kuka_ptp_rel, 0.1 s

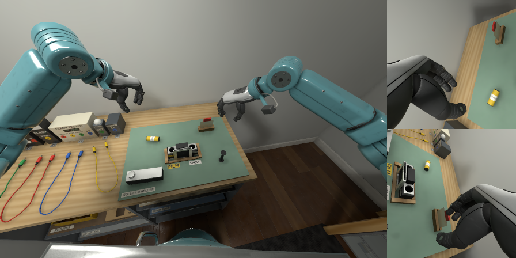R joints 76 42 -61 103 76 -70 -7, 519 -128 216, 10 -5 -99, 49 87 1, 38, tips 15 20 124, 21 74 126, 4 73 126. L joints 71 46 -42 120 56 -99 27, 492 223 282, 7 19 -98, -92 40 1, 36, tips 15 -21 124, 21 -72 125, 4 -72 125. Torso joints 342. Base. Head 2 48. Camera 135 2 557, 67 2 -74, 3 -100 0

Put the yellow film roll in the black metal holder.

R: PTP_REL {A1 -1.22, A2 1.93, A3 0.73, A4 0.11, A5 2.08, A6 0.21, A7 -1.70}
R: GRIP(34.9)
R: SET_thumb({thumb_x 0.0, thumb_y 1.1, thumb_z 0.0})
R: SET_index({index_x 0.0, index_y -1.3, index_z -0.5})
L: PTP_REL {A1 -0.30, A2 -2.28, A3 -3.20, A4 -1.41, A5 -5.31, A6 -1.08, A7 2.40}
L: GRIP(31.0)
L: SET_middle({middle_x 0.0, middle_y 1.2, middle_z -0.1})
